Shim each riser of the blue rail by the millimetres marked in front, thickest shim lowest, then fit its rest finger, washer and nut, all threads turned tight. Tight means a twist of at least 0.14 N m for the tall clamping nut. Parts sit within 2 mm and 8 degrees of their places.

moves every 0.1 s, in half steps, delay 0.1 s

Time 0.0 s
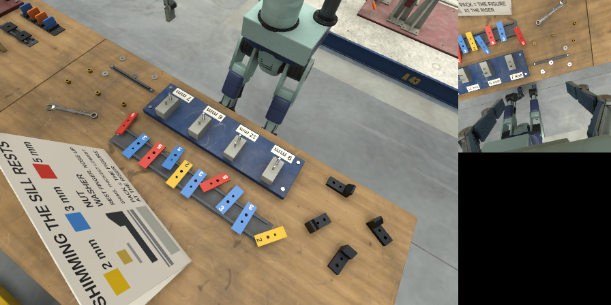C562 R453604409500600501416500554138e532513443

hold
B503502500
B510509500
B519517500
B527525500
B532529500
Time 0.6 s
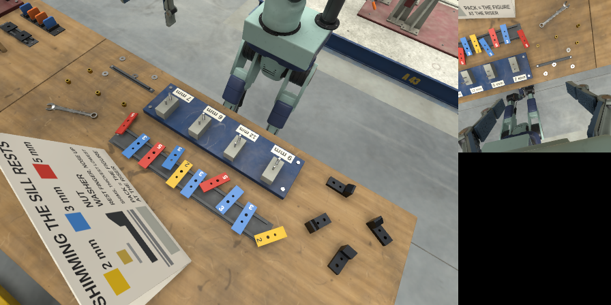C562 R455604400500600501416500554138e533513434

B533530500
B530527500
B525523500
B518516500
B509507500
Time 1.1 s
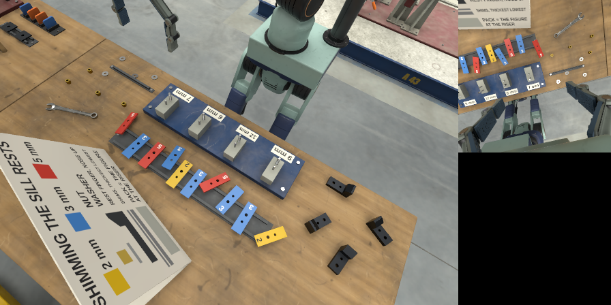C562 R458604379500600501416500554138e536513414

hold
hold
hold
hold
hold
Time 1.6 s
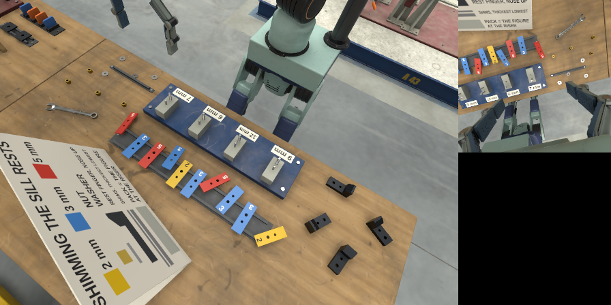C562 R458604379500600501416500554138e536513413

hold
R498512488500500500460
R498530475500500500460
R495556455500500500460
R493574439500500500460
R494588428500500500460
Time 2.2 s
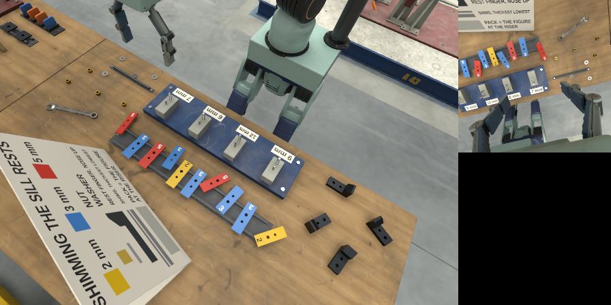C562 R457613372500600501416500554107e531515407

R493592423499500502460
R491594423497500501460
R492594421497500501472
R492594421
R492594421
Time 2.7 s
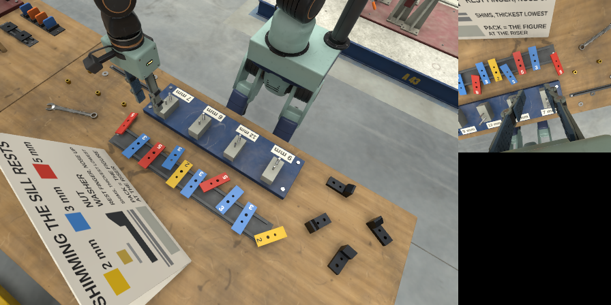C562 R455638352501600501416500554042e519526391

R492590427
R493582434
R494560452
R497538471
R498516488
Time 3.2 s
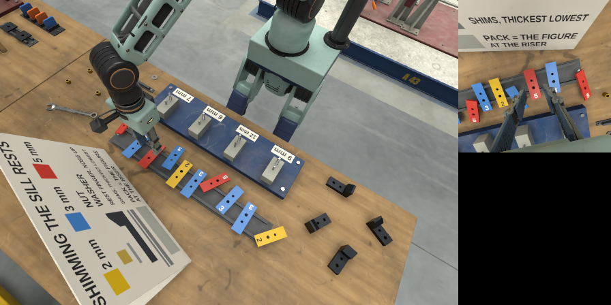C562 R454659335501600501416500554042e511539378

hold
hold
hold
hold
hold
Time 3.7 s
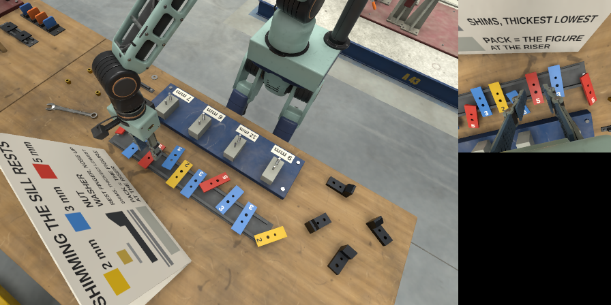C562 R454660334500600500416500554042e511539378

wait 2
R498502499
R500504500
R500508500
R500510500
R500510500
R500510500
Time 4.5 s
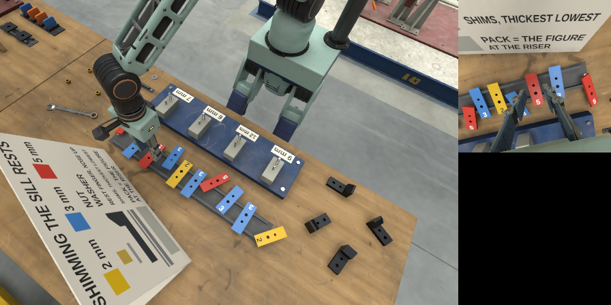C562 R454663334500600500416500554042e511540378

R500510500
R500510500
R502510501
R502510501
R500508500
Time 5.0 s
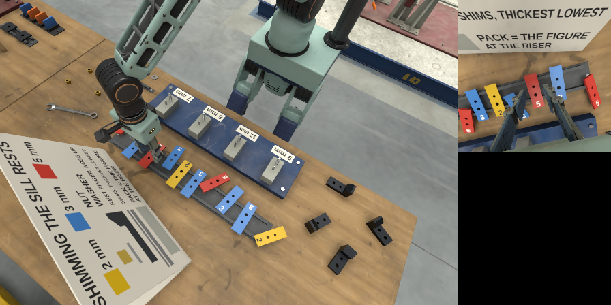C562 R454665335500600500416500554042e510541377

R500508500
R500506500
R500504500
hold
R500500500500500500482
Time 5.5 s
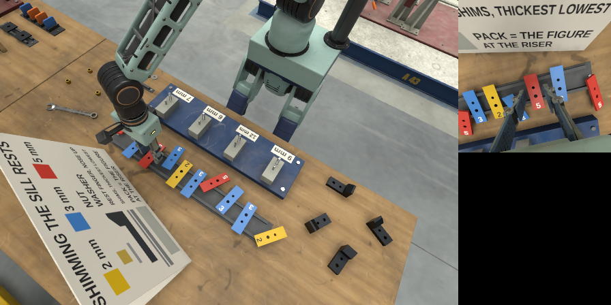C562 R454666335500600500416500554042e509542377

hold
hold
hold
hold
hold
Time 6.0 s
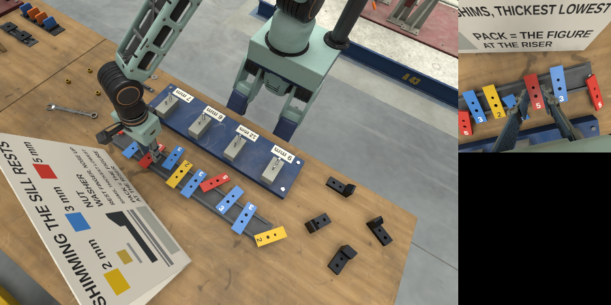C562 R454666335500600500416500554029e509542377

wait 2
R500492500
R499482502
R502464512
R505450528
R512442555
R516442576
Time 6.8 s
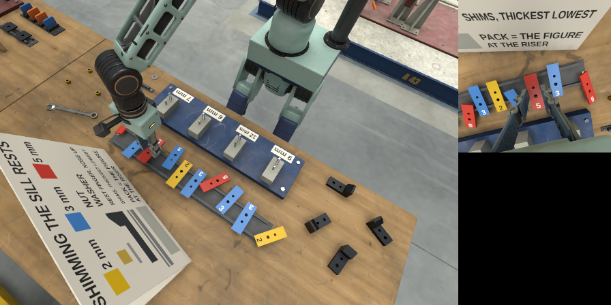C562 R454658339500600500416500554029e514534383

R518446590
R520450595
R521458600
R521466600
R518484590
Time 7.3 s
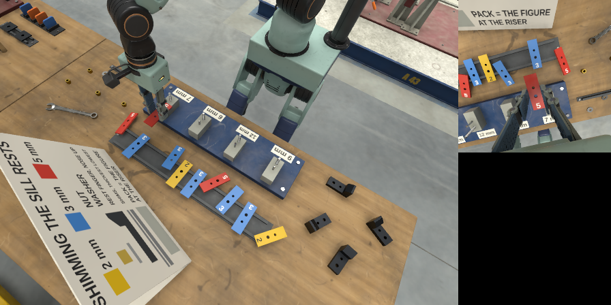C562 R460645364500600499416500554029e523520400

R515500573
R508510547
R502512525
R502508510
hold
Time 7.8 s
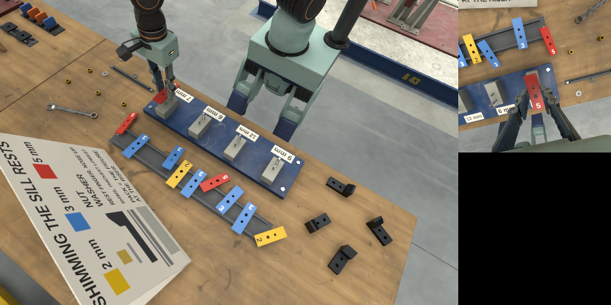C562 R462645378500600500416500554029e525518405

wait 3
R500500500
hold
hold
R500502500
R500506500
R500508500
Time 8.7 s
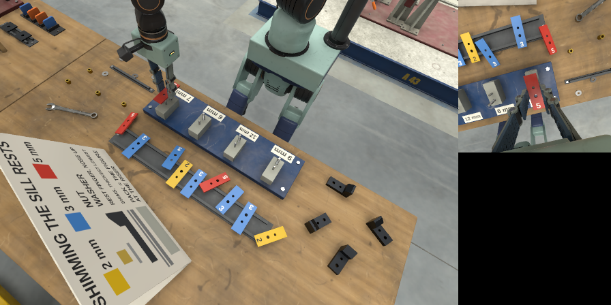C562 R463646378500600500416500554029e524518405

R498508499
R498510499
R500510500
R502510501
R500510500
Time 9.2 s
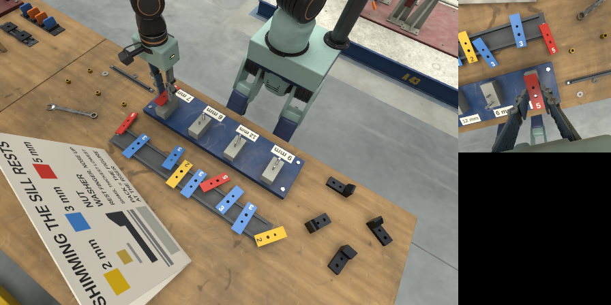C562 R462648378500600500416500554029e523519404

R500510500
R500510500
R500510500
R500510500
R500510500
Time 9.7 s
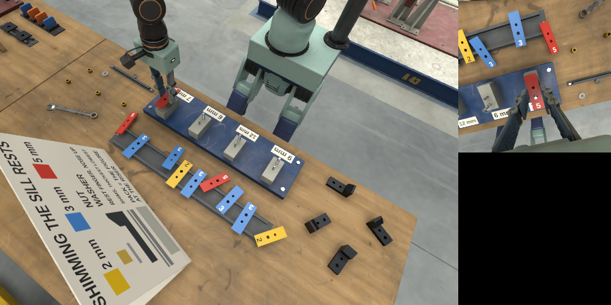C562 R462651378500600500416500554029e521520403

R500510500
R500510500
R500510500
R500508500
R500508500
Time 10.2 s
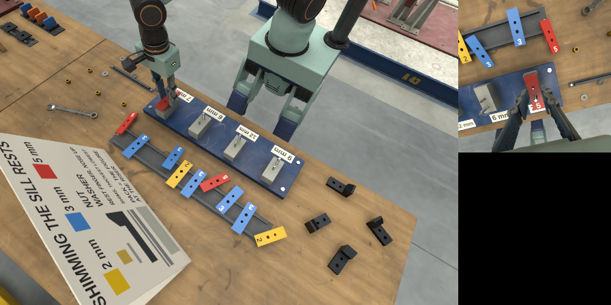C562 R462654378500600500416500554029e520521402

R500510500
R500510500
R500506500
R500500500
hold
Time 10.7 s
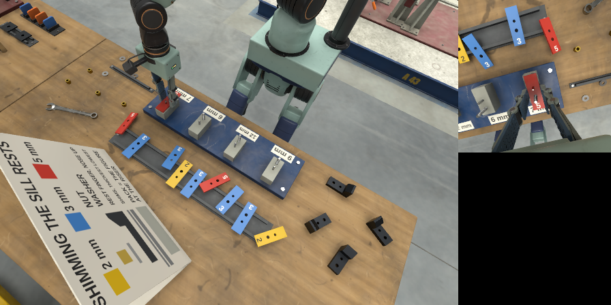C562 R462656378500600500416500554029e519522401

hold
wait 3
R500500500500500500512
hold
hold
hold
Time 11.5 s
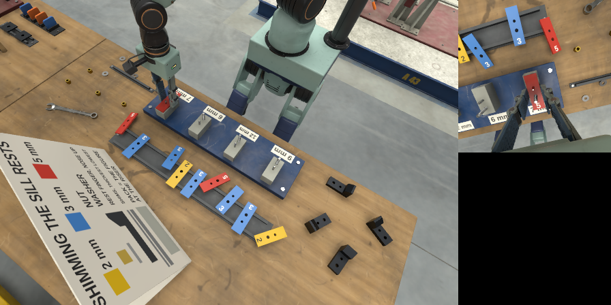C562 R463656378500600500416500554041e519522401

R500492500
R500476500
R495458491
R486446477
R473460456501502498500
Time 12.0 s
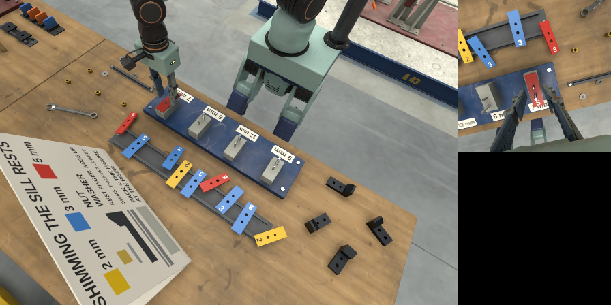C562 R462649377500600500416500554042e523520403

R455492431
R446526412500504500500
R442548406500504500500
R444556407500504500500
R448556413
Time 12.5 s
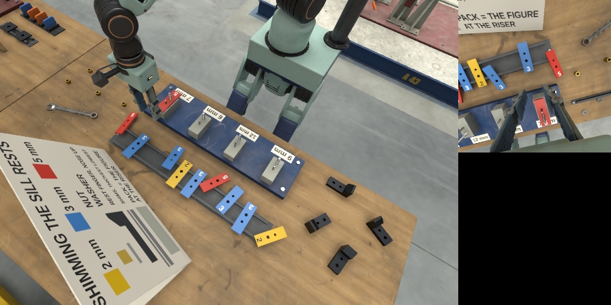C562 R449652356501600501418501557042e510533388

R459548428499502502500
R472534453
R484520476
R493508491
hold
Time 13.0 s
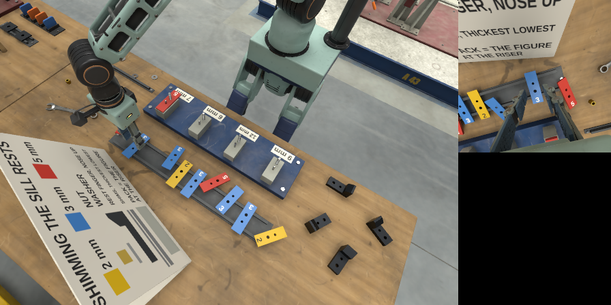C562 R441662342501600501418500558042e503544381

hold
hold
hold
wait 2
R500502500
R500506500
